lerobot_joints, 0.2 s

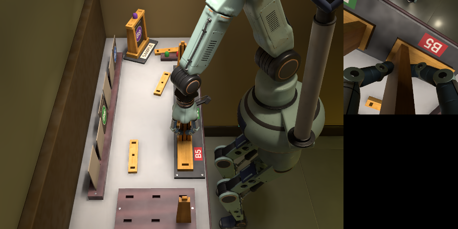R joints -26 13 133 -9 28 -55, 295 145 91, 0 -2 -100, 2 100 -2, 16, tips 0 -20 147, 11 8 144, -10 8 144. Torso joints 269. Base. Camera 336 952 1095, 0 -66 -75, -100 0 -1
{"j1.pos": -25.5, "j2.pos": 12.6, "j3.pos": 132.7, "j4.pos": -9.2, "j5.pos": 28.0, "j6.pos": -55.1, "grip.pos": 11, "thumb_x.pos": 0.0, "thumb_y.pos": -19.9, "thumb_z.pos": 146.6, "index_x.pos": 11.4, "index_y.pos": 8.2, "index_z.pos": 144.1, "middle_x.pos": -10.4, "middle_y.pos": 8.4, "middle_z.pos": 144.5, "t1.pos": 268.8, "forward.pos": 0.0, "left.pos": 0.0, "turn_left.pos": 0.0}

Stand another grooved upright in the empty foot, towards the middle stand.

{"j1.pos": -25.4, "j2.pos": 12.9, "j3.pos": 132.9, "j4.pos": -9.1, "j5.pos": 27.5, "j6.pos": -55.3, "grip.pos": 10, "thumb_x.pos": 0.0, "thumb_y.pos": -17.9, "thumb_z.pos": 145.1, "index_x.pos": 13.4, "index_y.pos": 7.7, "index_z.pos": 144.6, "middle_x.pos": -12.9, "middle_y.pos": 7.4, "middle_z.pos": 144.5, "t1.pos": 269.0, "forward.pos": -0.2, "left.pos": 0.0, "turn_left.pos": 0.0}
